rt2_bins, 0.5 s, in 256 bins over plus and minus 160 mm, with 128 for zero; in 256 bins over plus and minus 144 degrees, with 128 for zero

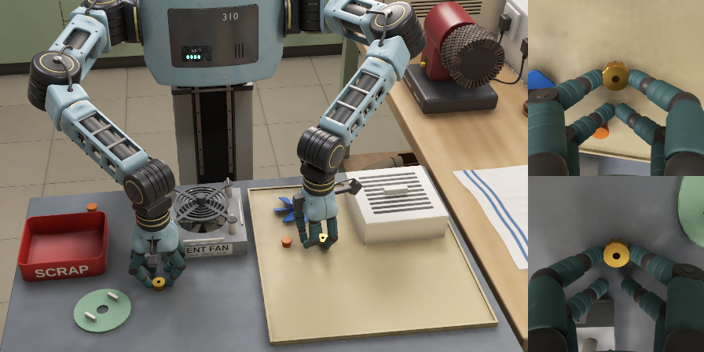R 576 -151 17, -1 -1 -100, -4 -100 1, 21, tips 18 -18 131, 19 19 131, -19 13 130, -19 -16 130. L 526 159 24, 0 -1 -100, 98 22 -1, 19, tips 19 17 131, 19 -18 131, -19 -8 128, -19 6 128. Base. Camera 1542 -82 977, -79 11 -61, 13 99 0

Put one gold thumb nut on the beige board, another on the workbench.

0 128 128 132 128 128 128 200 128 124 129 127 134 129 128 129 128 128 127 128 128 128 131 128 128 128 203 128 136 130 128 116 131 128 126 128 128 130 128 128 128 128
